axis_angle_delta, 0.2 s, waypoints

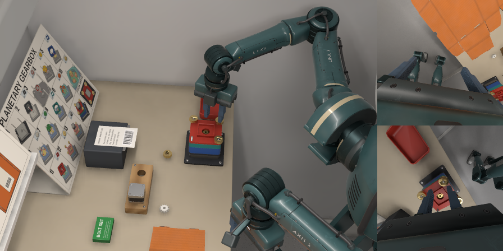R 173 -547 116, 0 -1 -100, -51 86 0, 33. L 410 -73 247, 0 0 -100, 0 -100 0, 110. Base. Camera 877 372 1268, -39 -58 -72, -84 54 2

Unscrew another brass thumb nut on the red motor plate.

right position: -1.9 0.3 -0.3; rotation: 0.00 0.00 -1.00 14.5
left position: 0.0 0.0 0.0
base: 0.0 0.0 0.0
